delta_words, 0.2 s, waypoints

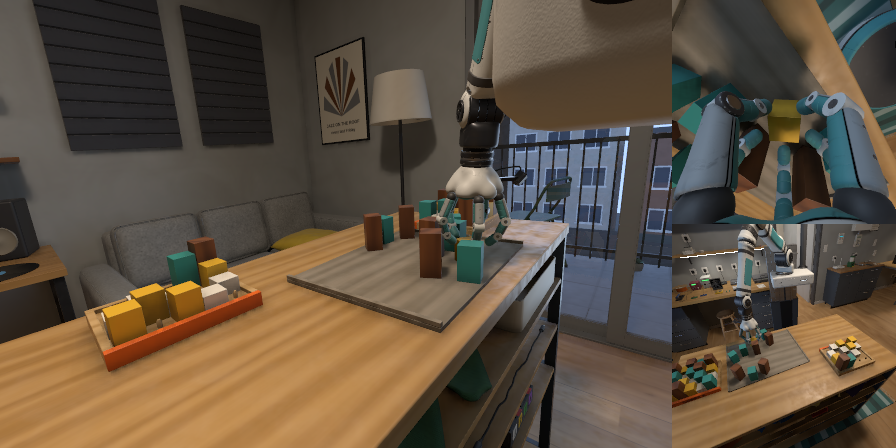R 267 193 645, -4 99 9, -73 4 -68, 57, tips 0 -36 146, 35 -11 146, 22 29 147, -22 30 146, -35 -12 147. Base. Camera 257, -2 22 98, 100 8 0

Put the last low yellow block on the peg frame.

R down 10 away 1 tipaway 0 close 19t500511500i489503500m493491500r506491500l511504500 B500500500
